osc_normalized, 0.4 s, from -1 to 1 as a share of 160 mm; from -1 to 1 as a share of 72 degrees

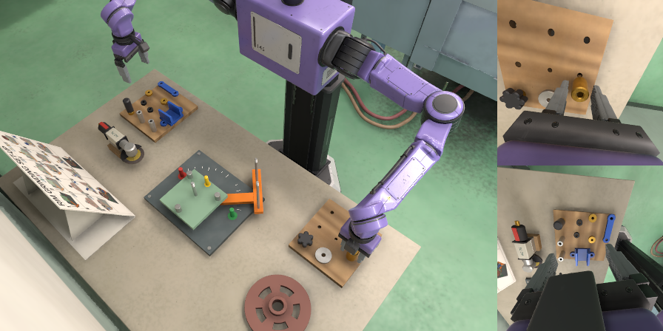R 432 -360 1021, 0 0 -100, -97 -26 0, 94. L 438 544 874, 0 0 -100, 0 100 0, 44. Base. Camera 939 661 1965, -40 -40 -82, -67 74 -4

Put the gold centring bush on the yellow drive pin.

[0.000, 0.000, 0.000, 0.000, 0.000, 0.000, -1.00, 0.001, -0.001, -0.002, 0.000, 0.002, 0.000, 1.00, 0.000, 0.000, 0.000]
